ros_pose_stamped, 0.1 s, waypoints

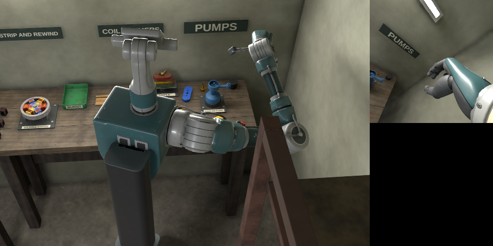R 645 -242 466, 46 -6 -89, 87 24 43, 26, tips 15 26 125, 24 67 125, 6 68 125, -10 40 66, -22 39 59. Base. Camera -798 -394 1545, 66 20 -73, 31 -95 1
pose: {position: {x: 0.6450, y: -0.2423, z: 0.4657}, orientation: {x: 0.604, y: 0.760, z: 0.124, w: 0.203}}
gripper: {position: 0.0265}
thumb: {thumb_x: 0.0150, thumb_y: 0.0259, thumb_z: 0.1247}
index: {index_x: 0.0236, index_y: 0.0669, index_z: 0.1254}
middle: {middle_x: 0.0059, middle_y: 0.0678, middle_z: 0.1248}
ring: {ring_x: -0.0101, ring_y: 0.0402, ring_z: 0.0660}
little: {little_x: -0.0216, little_y: 0.0387, little_z: 0.0591}
base: {forward: 0.0000, left: 0.0000, turn_left: 0.000}

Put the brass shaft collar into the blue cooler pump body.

pose: {position: {x: 0.6451, y: -0.2424, z: 0.4515}, orientation: {x: 0.604, y: 0.761, z: 0.122, w: 0.203}}
thumb: {thumb_x: 0.0154, thumb_y: 0.0258, thumb_z: 0.1238}
index: {index_x: 0.0238, index_y: 0.0670, index_z: 0.1252}
ring: {ring_x: -0.0101, ring_y: 0.0403, ring_z: 0.0664}
little: {little_x: -0.0214, little_y: 0.0386, little_z: 0.0592}
